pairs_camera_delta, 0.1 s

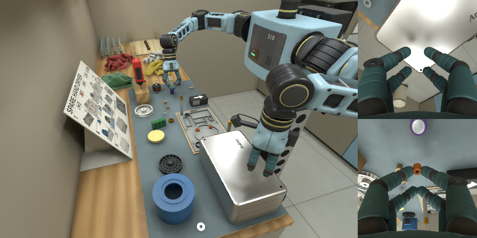R -33 -171 1008, 7 94 34, 99 -11 9, 8, tips 19 -12 131, 19 12 131, -19 7 129, -19 -7 129. L 206 115 486, 3 79 61, 49 -55 68, 19, tips 19 18 131, 19 -18 131, -19 -17 131, -19 17 131. Base. Camera 1440, -3 -79 -62

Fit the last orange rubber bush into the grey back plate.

R: position x=+17 y=-3 z=-65 rotation rx=+0.2 ry=+4.2 rz=+3.2 grip=-8 thumb thumb_x=+0 thumb_y=+3 thumb_z=-1 index index_x=+0 index_y=-5 index_z=-2 ring ring_x=+0 ring_y=+1 ring_z=+0 | L: position x=+0 y=+0 z=+0 rotation rx=+0.1 ry=+0.0 rz=+0.0 grip=-1 thumb thumb_x=+0 thumb_y=+0 thumb_z=+0 index index_x=+0 index_y=+0 index_z=+0 middle middle_x=+0 middle_y=+0 middle_z=+0 ring ring_x=+0 ring_y=+0 ring_z=+0 | base forward=+0 left=+0 turn_left=+0.0
